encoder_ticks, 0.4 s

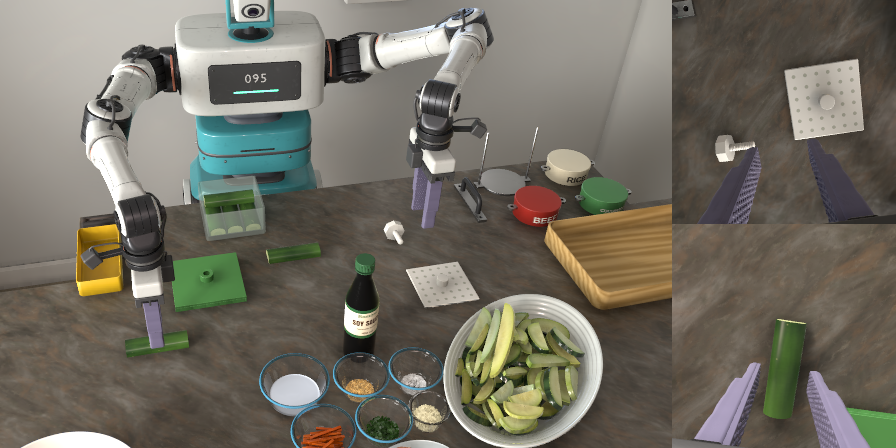R joints 98 15 -108 33 -73 88 -78, 646 -241 43, 0 -1 -100, -100 -6 0, 50. L joints 129 44 -125 86 -62 87 -54, 498 298 140, -1 -1 -100, 100 6 -1, 50. Torso joints 352. Base. Camera 1623 -128 1022, -77 17 -61, 19 98 3
3164,2220,824,2418,1215,3054,1164,50,3520,2553,623,3031,1340,3037,1436,50,352,0,0,2048

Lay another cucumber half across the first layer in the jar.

3164,2221,824,2419,1215,3054,1164,50,3478,2562,658,2944,1304,3072,1367,50,353,0,0,2048
